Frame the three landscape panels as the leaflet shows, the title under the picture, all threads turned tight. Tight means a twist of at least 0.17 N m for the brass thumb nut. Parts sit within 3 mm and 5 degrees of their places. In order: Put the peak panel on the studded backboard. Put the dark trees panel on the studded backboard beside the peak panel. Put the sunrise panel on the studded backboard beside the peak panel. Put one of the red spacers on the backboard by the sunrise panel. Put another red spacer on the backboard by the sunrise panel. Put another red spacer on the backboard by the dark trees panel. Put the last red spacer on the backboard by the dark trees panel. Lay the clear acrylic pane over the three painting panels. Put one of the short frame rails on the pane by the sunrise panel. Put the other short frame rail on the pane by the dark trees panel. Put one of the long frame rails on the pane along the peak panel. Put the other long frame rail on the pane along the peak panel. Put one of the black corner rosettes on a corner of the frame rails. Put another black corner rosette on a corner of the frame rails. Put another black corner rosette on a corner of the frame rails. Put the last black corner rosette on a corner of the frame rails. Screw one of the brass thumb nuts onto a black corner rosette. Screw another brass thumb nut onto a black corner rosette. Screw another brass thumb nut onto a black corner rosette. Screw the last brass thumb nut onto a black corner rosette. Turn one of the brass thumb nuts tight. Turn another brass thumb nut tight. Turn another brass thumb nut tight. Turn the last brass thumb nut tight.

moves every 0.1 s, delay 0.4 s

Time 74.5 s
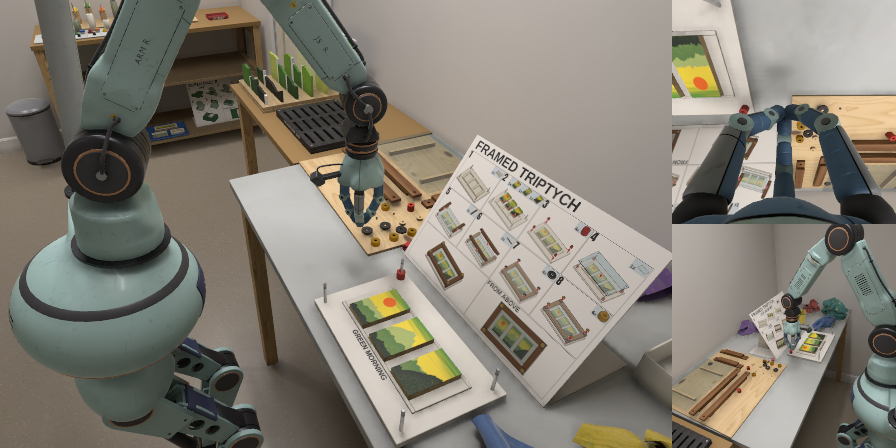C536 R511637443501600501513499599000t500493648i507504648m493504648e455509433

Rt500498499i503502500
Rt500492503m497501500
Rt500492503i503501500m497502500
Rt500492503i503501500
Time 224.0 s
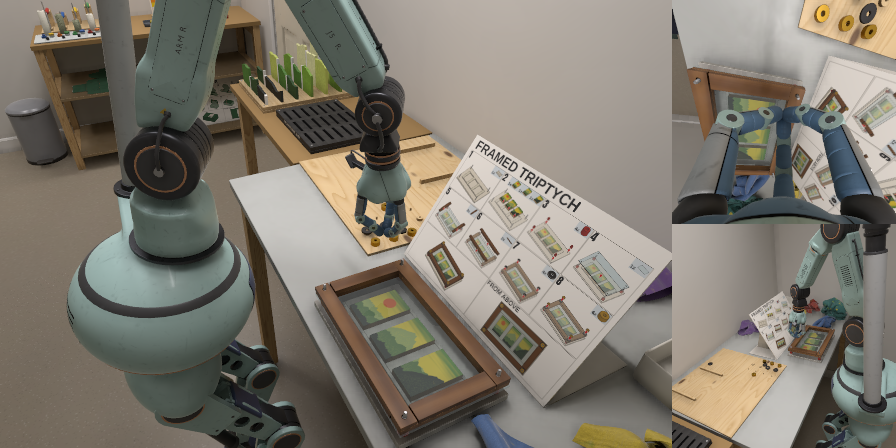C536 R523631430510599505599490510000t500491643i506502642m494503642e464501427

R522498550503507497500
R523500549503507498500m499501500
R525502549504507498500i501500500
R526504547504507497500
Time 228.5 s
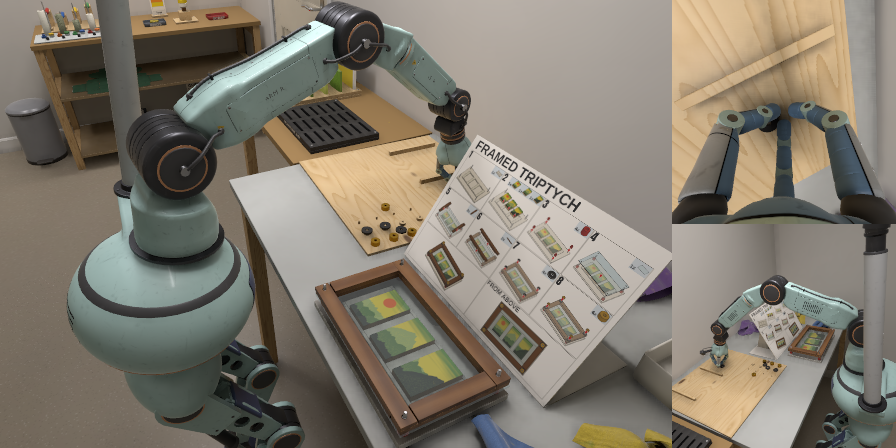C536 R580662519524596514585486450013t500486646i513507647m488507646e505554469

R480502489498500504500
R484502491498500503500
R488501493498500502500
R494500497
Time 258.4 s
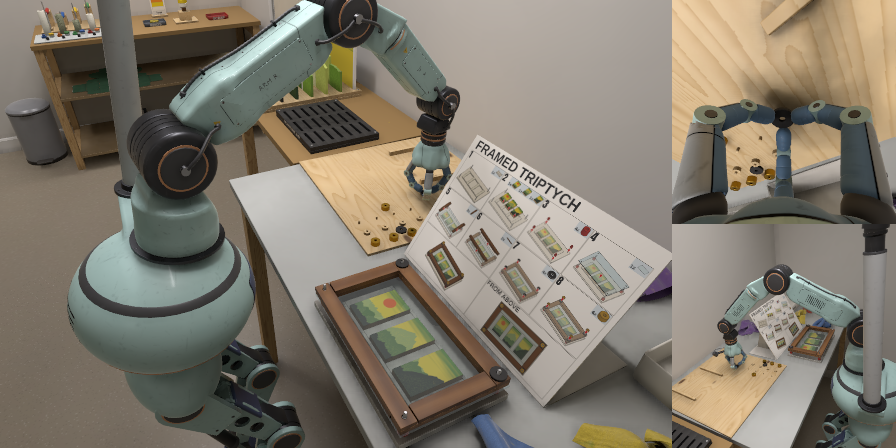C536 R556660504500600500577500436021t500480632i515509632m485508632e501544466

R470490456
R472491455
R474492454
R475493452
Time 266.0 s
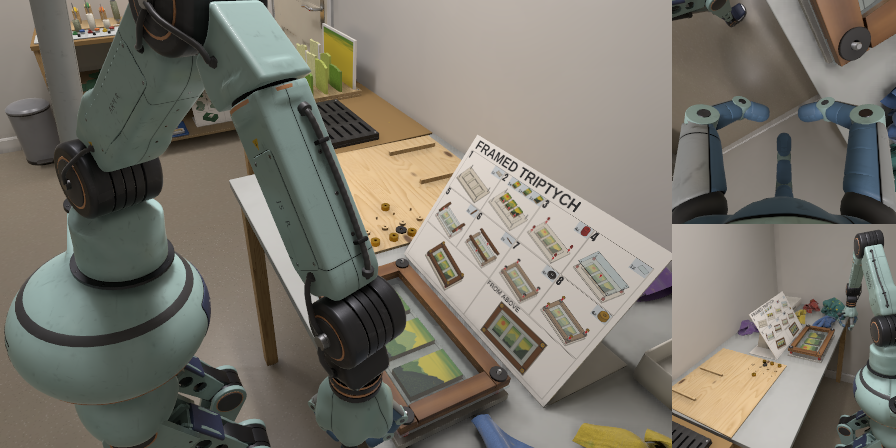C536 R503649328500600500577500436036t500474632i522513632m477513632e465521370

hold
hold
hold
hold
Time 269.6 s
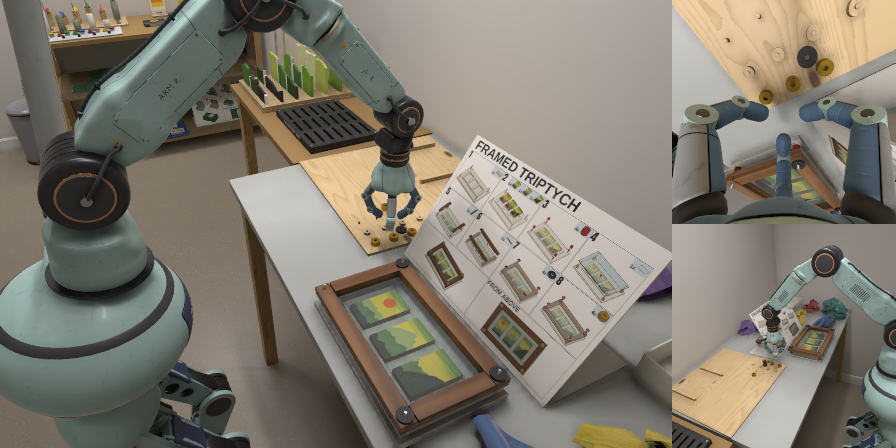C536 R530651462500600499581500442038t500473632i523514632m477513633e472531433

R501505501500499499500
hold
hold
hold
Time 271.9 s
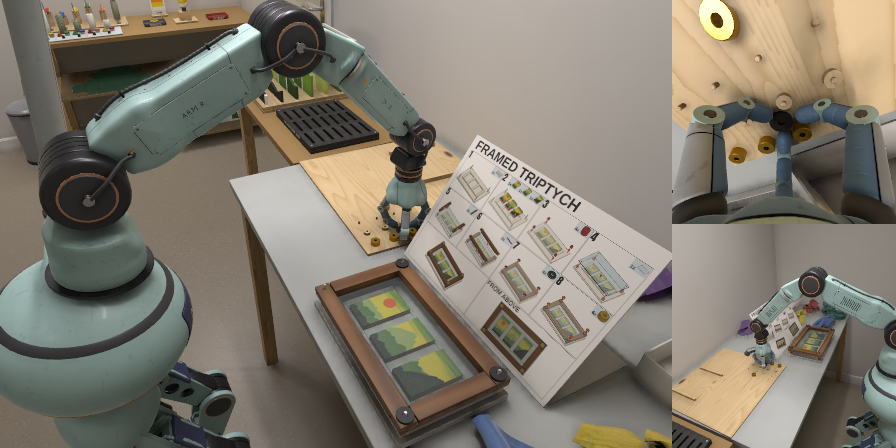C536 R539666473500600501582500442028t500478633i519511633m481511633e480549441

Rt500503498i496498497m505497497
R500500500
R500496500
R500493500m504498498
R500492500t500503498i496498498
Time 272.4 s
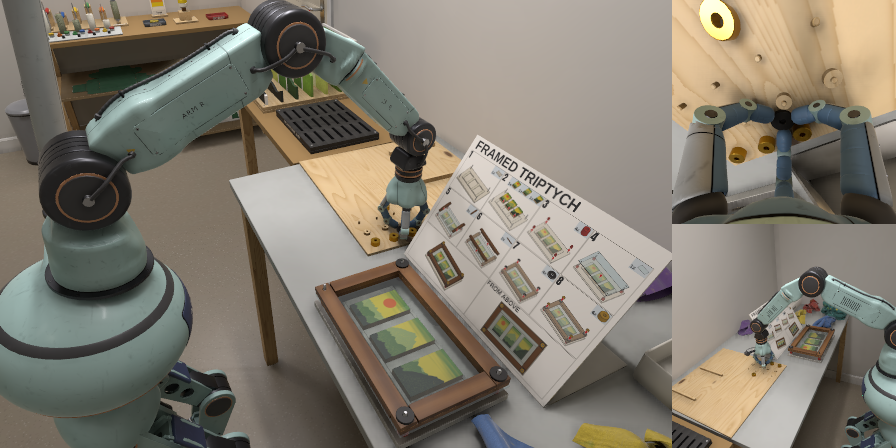C536 R539666473500600501582501442022t500479633i515509633m484509633e480549440

R500492500m504497497
R500495500
R500498500
hold
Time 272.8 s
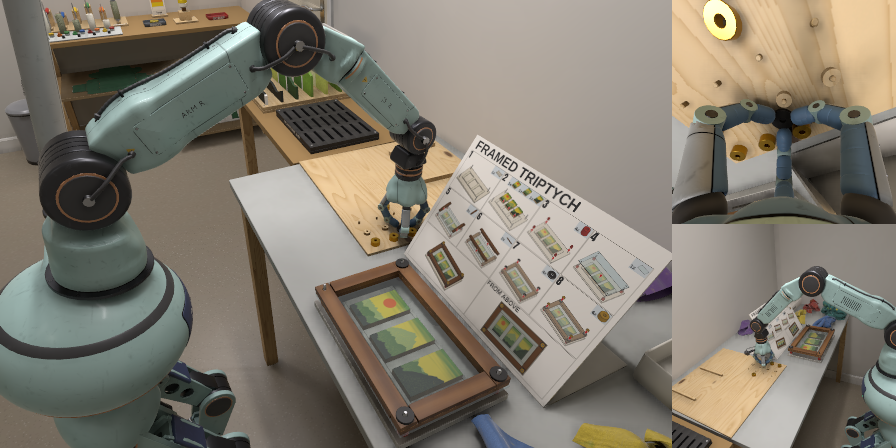C536 R539665473500600501582500442021t500480633i515509632m485509632e480548440

hold
R500492499
R498483497
R491475488
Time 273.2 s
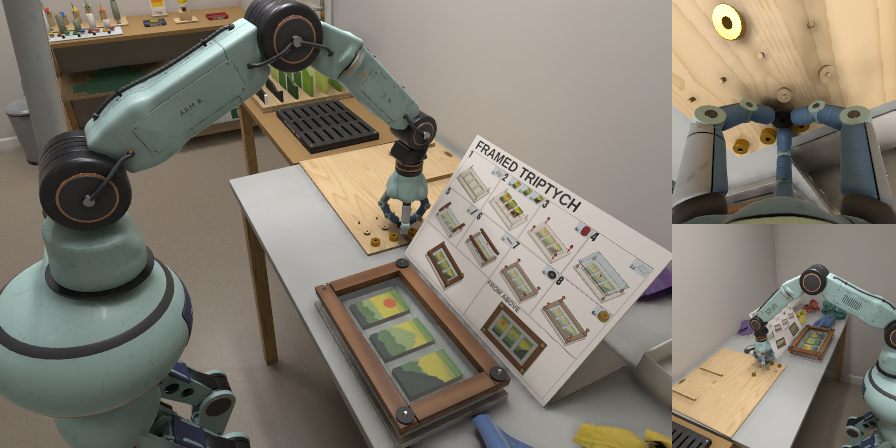C536 R539663473500600501582500442021t500480632i515509632m485509632e479546440

R484473477
R478475468
R473480463
R471485460
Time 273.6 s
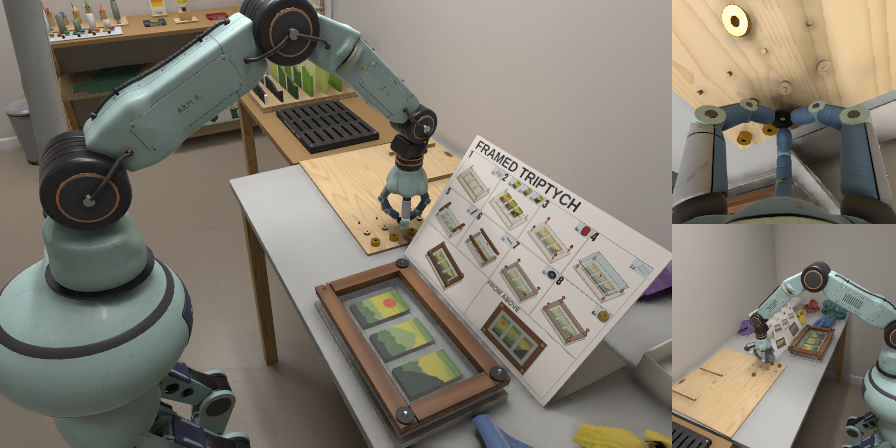C536 R538658472500600501582500442021t500480632i515509632m485509632e478543439

R471489460i496497497
R471491459
R470493458499500500500
R470495458
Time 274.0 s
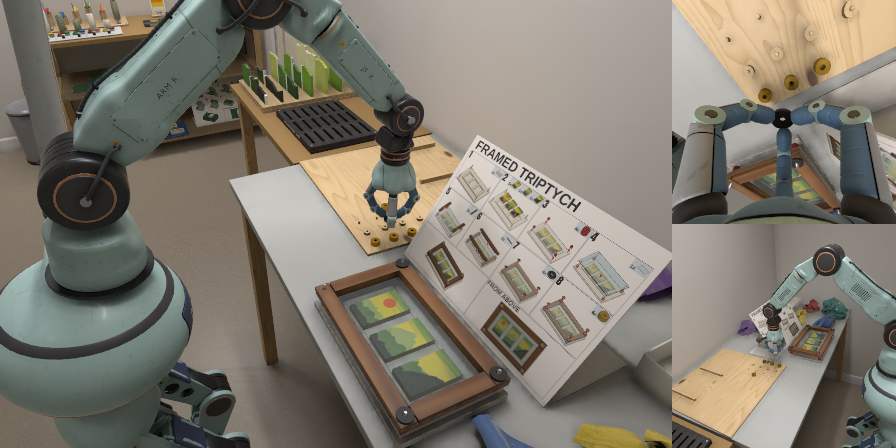C536 R527648457501600501582500442021t500480632i515509632m485509632e470528431

R471496459
R471497459
R470498458
R472500461
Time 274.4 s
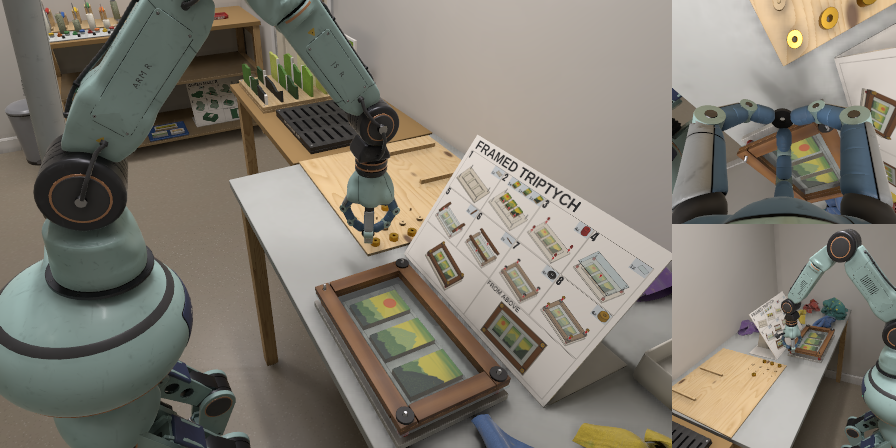C536 R514644439501600501582500442021t500480632i515508632m485509632e461517422

R476502466
R483503476
R489503485i497497498
R495502492
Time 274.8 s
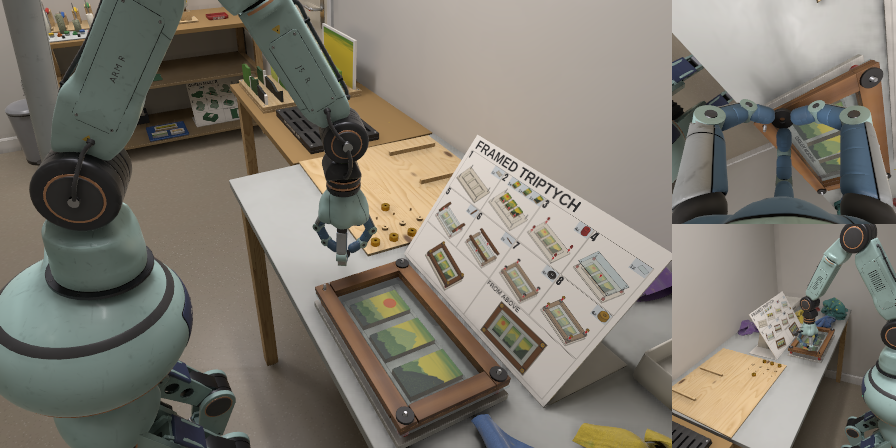C536 R501643421501600501582500442021t500480632i515508632m485509632e453509414

R498501497
hold
hold
hold
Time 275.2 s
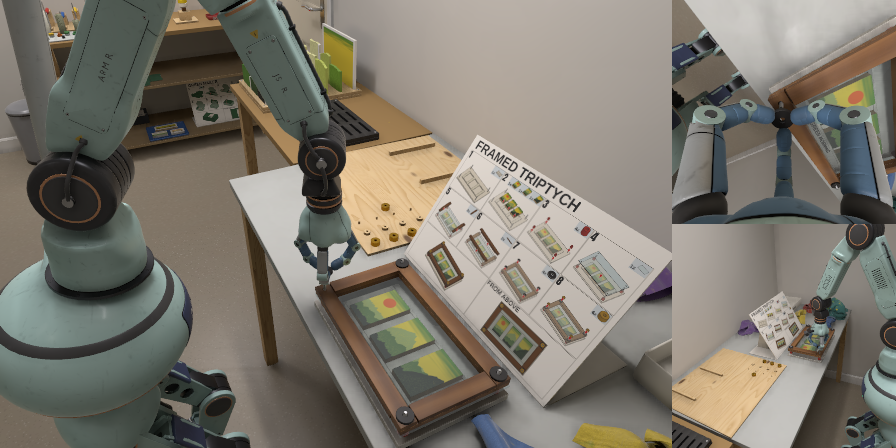C536 R494644411501600501582500442021t500480632i515508632m485509632e450507410

hold
R500507500
R500513500
R500514500
R500512499
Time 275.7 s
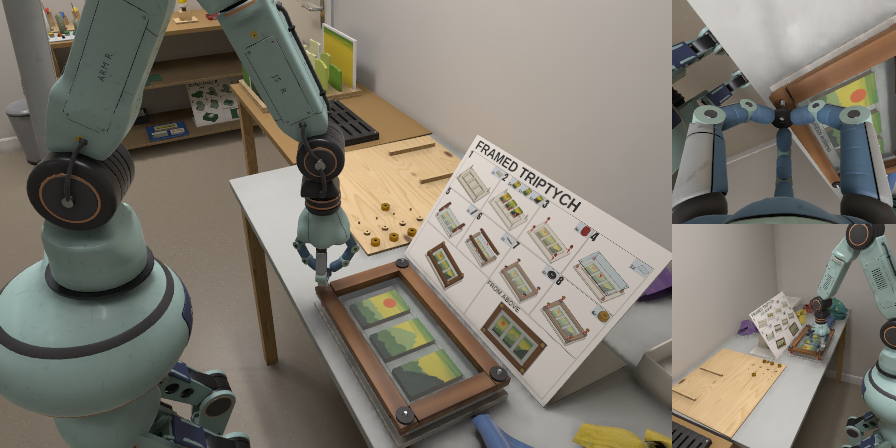C536 R494644411501600500582500442021t500480632i515508632m485509632e450507410

R500510499
R500509500
R500508501
R500508500
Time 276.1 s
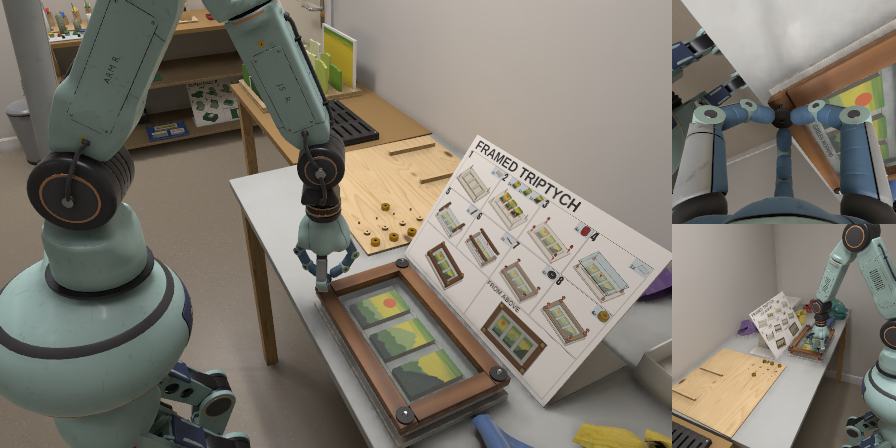C536 R494649411501600500582500442021t500480632i515508632m485509632e454509410

R500505500
R500503500
hold
hold
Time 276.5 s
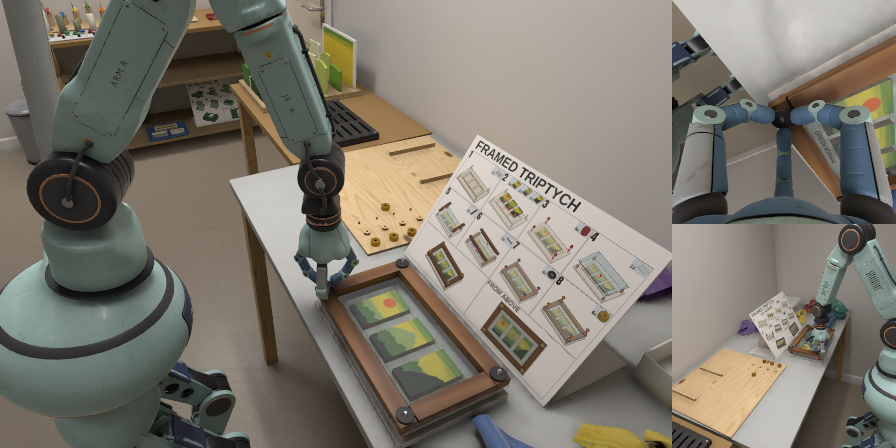C536 R494653411500600500581500442021t500480632i515508632m485509632e458512410

Ri498498498m502497498
Rt500501499i499499499m501499499
Rt500499500i501501500m499501500
Rt500496500i503502500m497502500
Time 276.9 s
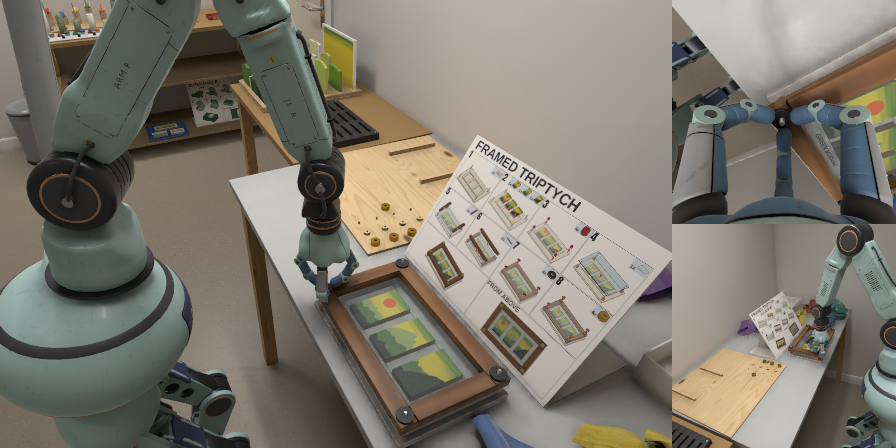C536 R494654411501600500582500442021t500480632i515508632m485509632e459513410

Rt500494500i505503500m495503500
Ri506504500m494504500
Ri504504501m495503501
Rm497502501
R500499500t500500501
R500494500
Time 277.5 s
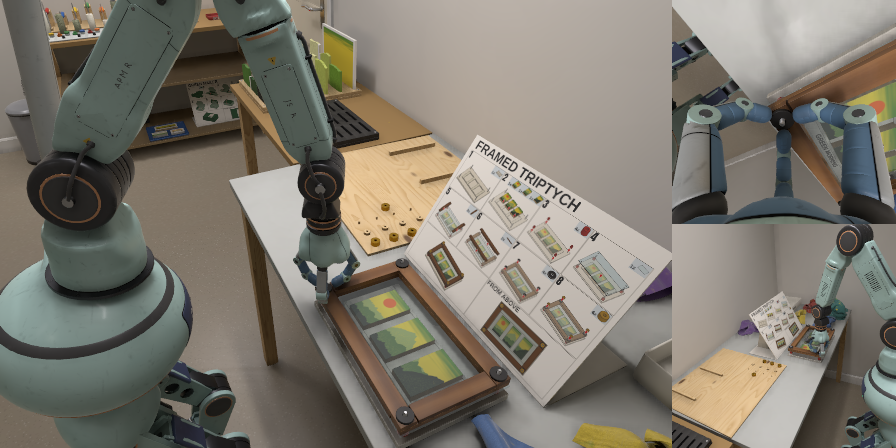C536 R494655411501600500582500442029t500475632i519510632m481510632e459513410

R500489500
R500489500
R500491500
R500495500
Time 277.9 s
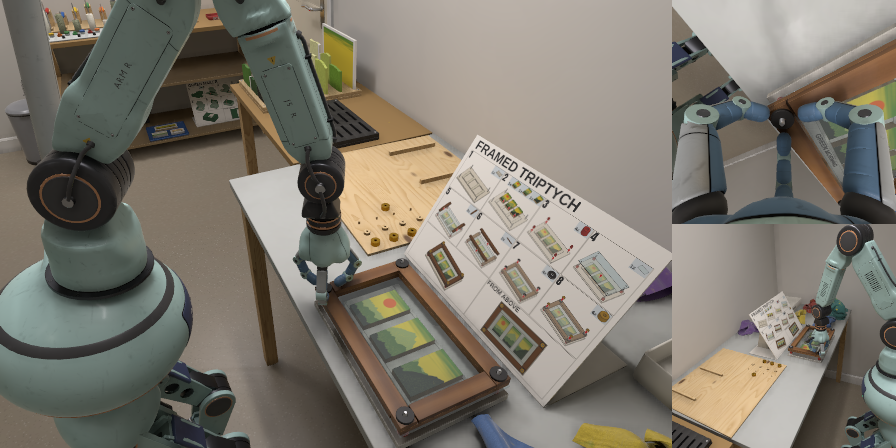C536 R494654411501600500582500442036t500474633i522513633m478513632e459513410

hold
hold
Ri501500500
Rt500493506i506503506m494503506
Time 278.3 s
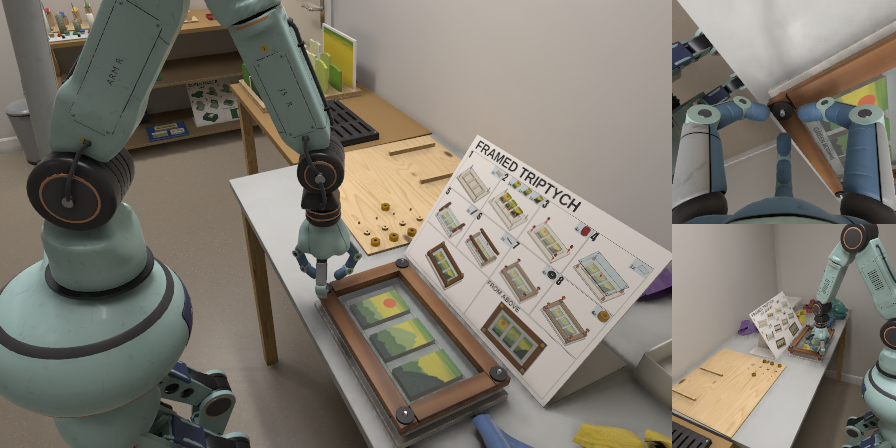C536 R494650411501600500582500442036t500474633i522513633m478513632e455510410

Rt500481512i521512514m479512514
Rt500461515i533519515m467519515
Rt500454508i538522508m463522508
Rt500466501i526515501
Rt500482497i517510497m483510497
Rm492505498
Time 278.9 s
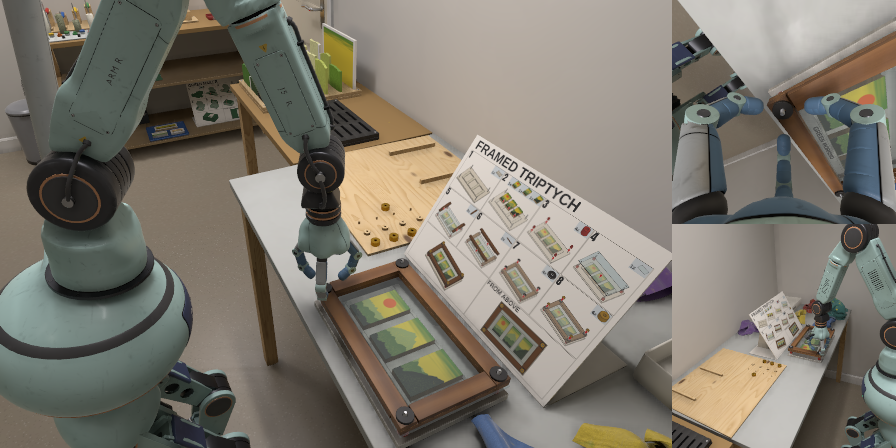C536 R494650411501600500582500442064t500461643i535520644m465520643e455510410

hold
hold
R499494501t500505500i495497500m505497500
R498489504500499500500t500513500i489494500m510494500
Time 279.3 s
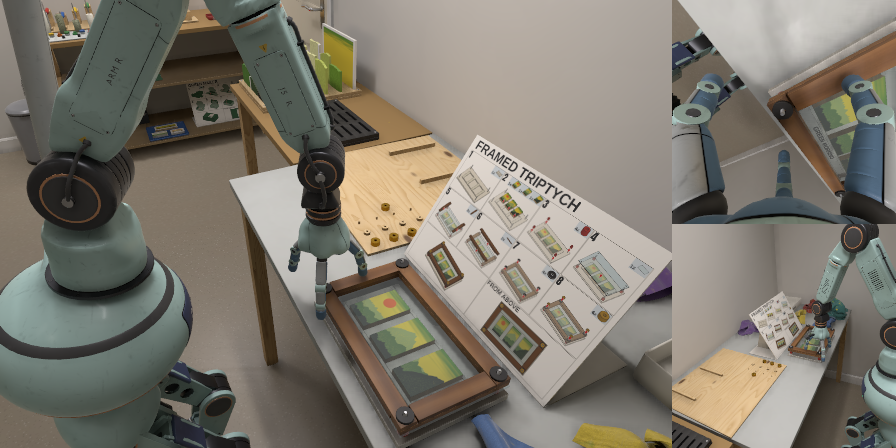C536 R494650411501600500582500442142t500419647i568539647m432539647e455510410

R495487511500494500500t500512500i490494500m510494500
R492487519500488500500t500509500i491495500m509494500
R490489526500484501500t500506500i490494500m509494500
R490492530500482501500t500505500i490494500m510494500
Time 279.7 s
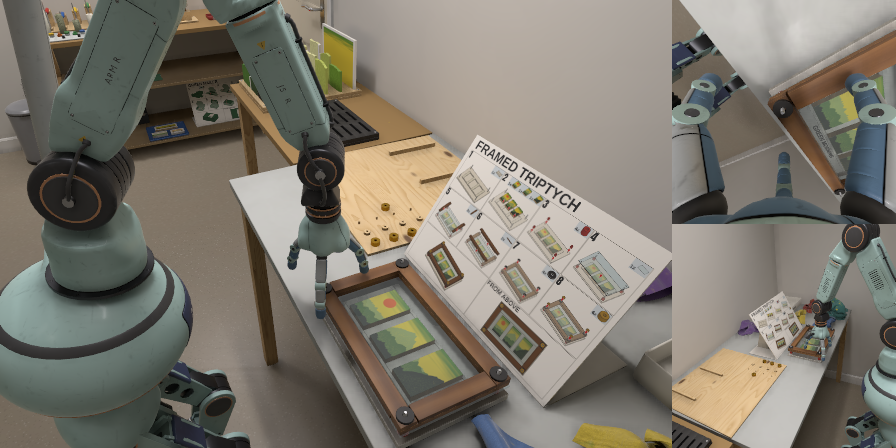C536 R494648411501600500582499442140t500422647i567539647m433539647e454509410

R492493531500481500500t500505500i490494500m510495500
R494494532500481500500t500506500i490494500m510495500
R496495532501481500500t500508500i490494500m510494500
R499497532501482501500t500508500i490494500m510494500
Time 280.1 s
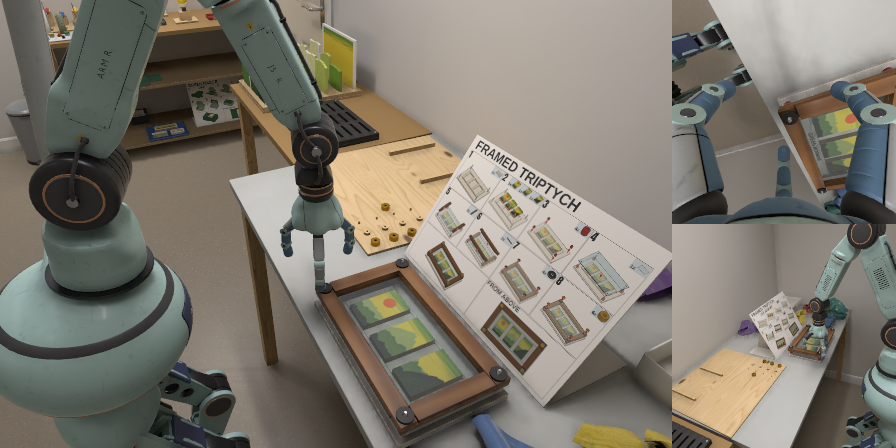C536 R490643420500600500591500459112t500434647i554531647m445531647e447506412

R502498533500482501500t500509500i490494500m510494500
R505498532500482500500t500509500i489494500m510494500
R509499531501482500500t500508500i489494500m511494500
R513501530501482500500t500511500i489494500m511494500
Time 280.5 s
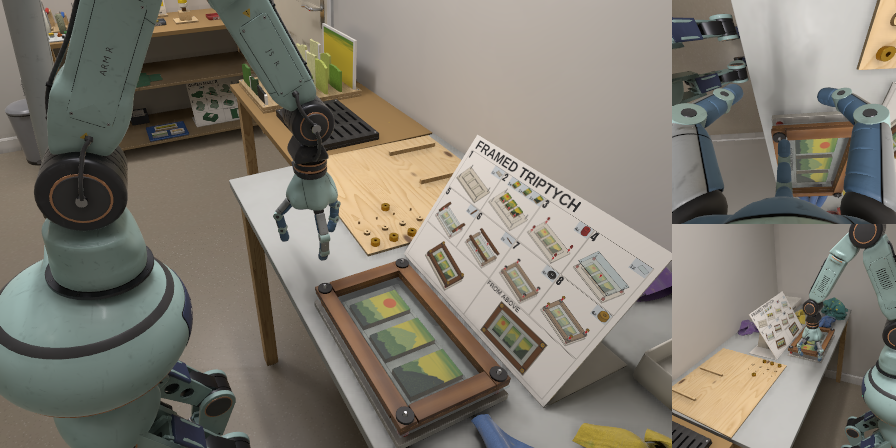C536 R488640434501600500599499487088t500443647i542524647m457525647e444505417

R517502527501482500500t500512500i490494500m511494500
R521503524500482500500t500512500i495497500m505497500
R524504521500482500500t500513500i496498500m504497500
R526505518501482500500t500502499i497498499m503498499
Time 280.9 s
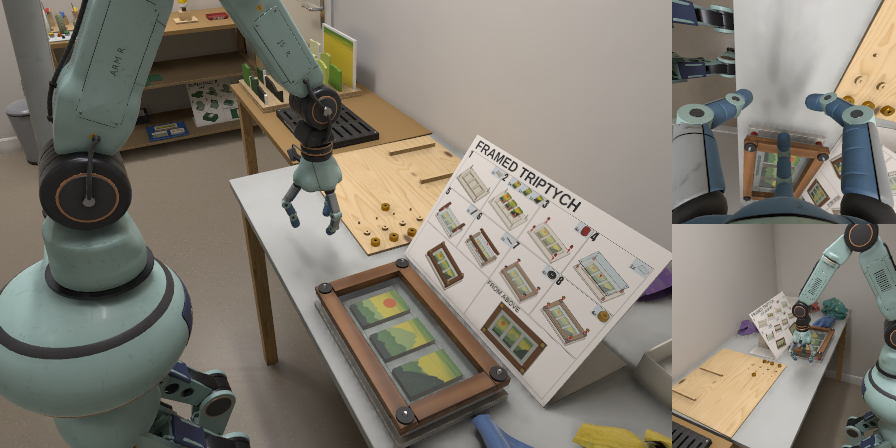C536 R491640448500600500599500515062t500453647i530517647m469518647e446507422

R528506515501481500500t500504498i493496497m508495497
R530507512500482500500t500502499i498499499m502499499
R530509508500482500500t500507499i496498498m504498498
R529509506500482499500t500508499i495497498m505497498
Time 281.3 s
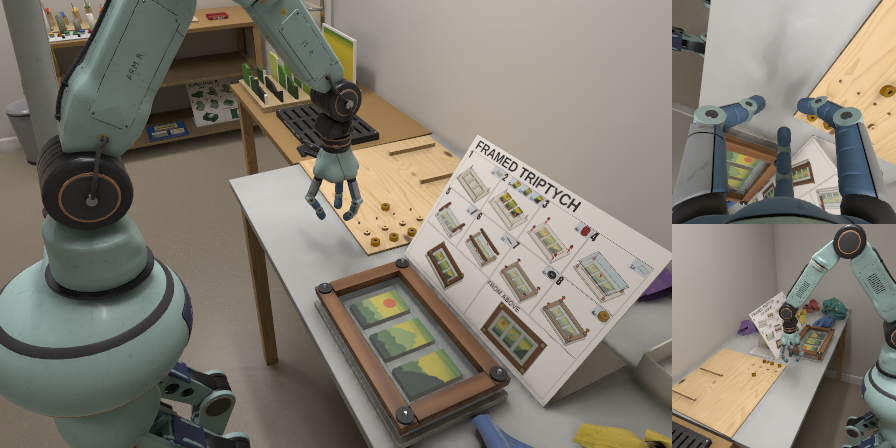C536 R500641458500600500591500542040t500469647i522513647m477513647e452512428

R526508504501485499500
R522508502501487500500t500498501i504502502m496502502
R519508501500489500500t500498502i507504503m493504503
R516507501500490499500
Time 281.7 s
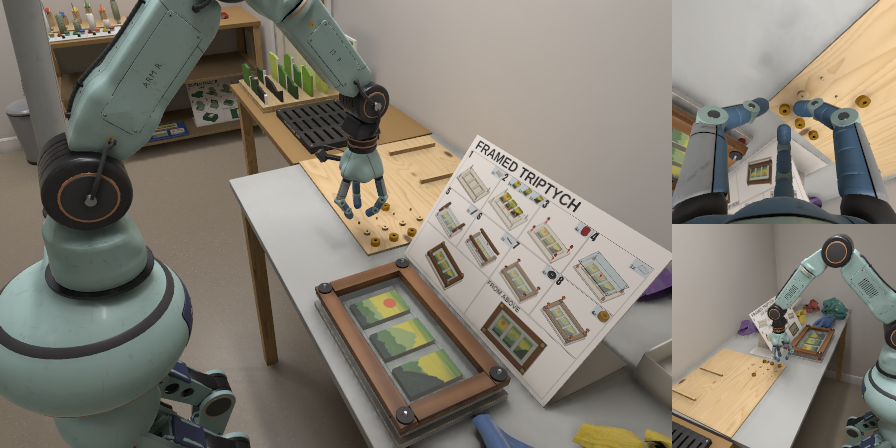C536 R513645463499600500576501565029t500473645i518510645m482510645e460520432

R513507500500491499500
R512507499500492500500
R512507499500492500500
R511509499500492500500
